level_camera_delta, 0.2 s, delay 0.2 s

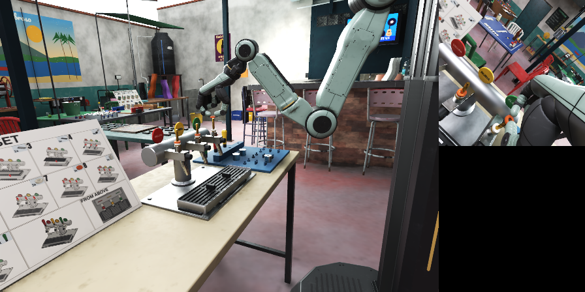R -30 135 943, -1 100 9, -93 -5 36, 3, tips 22 38 128, 25 69 131, 8 53 78, -13 51 69. Base. Camera 1149, -1 25 97, 100 4 0

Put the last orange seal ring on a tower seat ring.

R500524500495500501497t500503499i500495498m500500500r500500501 B500500500
